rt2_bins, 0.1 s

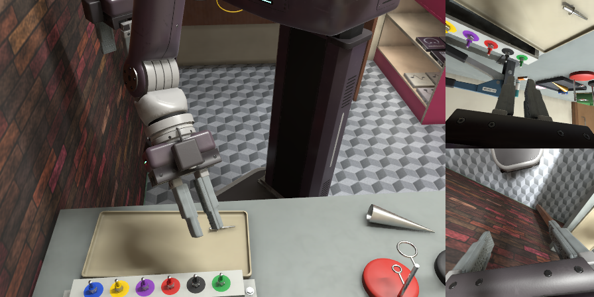R 413 -38 196, 0 0 -100, 0 100 0, 94. L 496 325 112, 16 73 -67, -98 21 0, 20. Camera 698 606 542, -49 -59 -65, -77 64 0

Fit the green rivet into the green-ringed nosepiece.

0 128 128 128 128 128 128 0 127 125 132 128 128 128 120
